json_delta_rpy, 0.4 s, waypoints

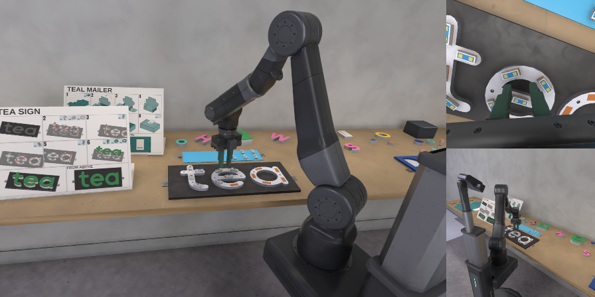R 502 104 64, -1 0 -100, 16 -99 0, 27. Base. Camera -325 547 586, 80 -42 -44, -43 -90 6

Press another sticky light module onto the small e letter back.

{"arm": {"position": {"x": 122.9, "y": -112.4, "z": -9.3}, "rotation": {"roll": -0.2, "pitch": 0.0, "yaw": -24.2}}, "base": {"forward": 0.0, "left": -0.1, "turn_left": 0.0}}
